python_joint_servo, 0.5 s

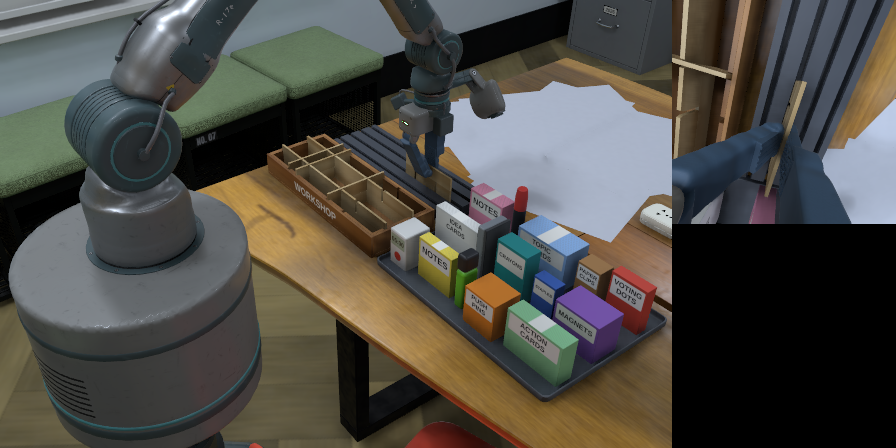R joints 19 45 100 -1 35 92, 566 -187 814, 0 -1 -100, 94 -35 0, 3. Torso joints 162. Base. Camera -513 -756 1556, 66 48 -58, 57 -82 -3
arm.servo_j([0.333, 0.782, 1.744, -0.014, 0.608, 1.610])
arm.gripper.move(0.003)
torso.move(0.162)
base.move(0.000, 0.000, 0.000)

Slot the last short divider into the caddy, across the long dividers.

arm.servo_j([0.333, 0.642, 1.827, -0.005, 0.660, 1.354])
arm.gripper.move(0.000)
